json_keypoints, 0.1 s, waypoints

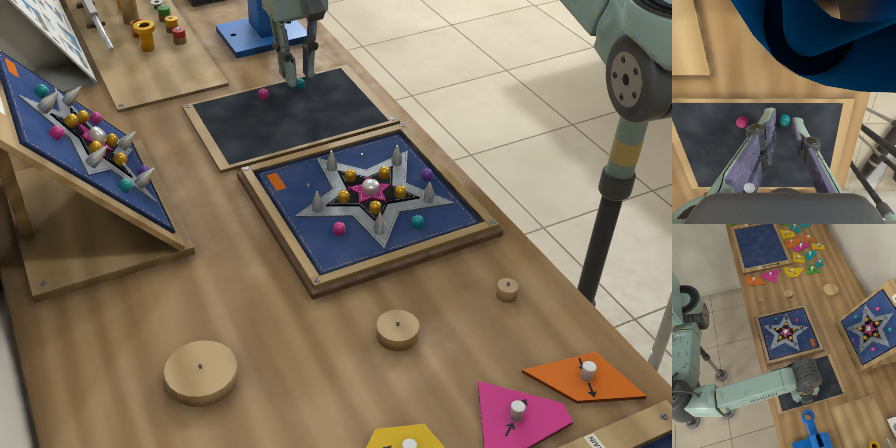R 547 -399 34, 0 0 -100, -100 3 0, 21. Base. Camera 979 637 681, -32 -69 -65, -90 44 -2
{"arm": {"points": [546.7, -399.0, 154.1, 567.5, -399.6, 34.2, 526.5, -398.4, 34.1]}, "base": [0.0, 0.0, 0.000]}

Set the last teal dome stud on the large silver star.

{"arm": {"points": [545.9, -398.9, 140.0, 566.9, -399.1, 20.1, 526.0, -397.9, 19.9]}, "base": [-0.4, -0.4, 0.000]}
